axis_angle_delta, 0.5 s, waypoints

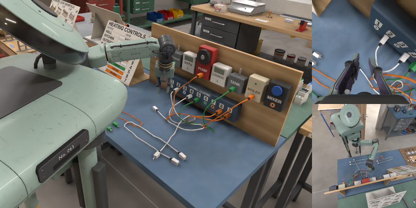R 775 -31 957, 26 10 -96, 35 -94 0, 26. Base. Camera -258 -466 1558, 78 35 -52, 44 -90 5

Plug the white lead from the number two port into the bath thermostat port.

position: -4.0 0.8 -3.4; rotation: -0.02 0.02 1.00 35.2
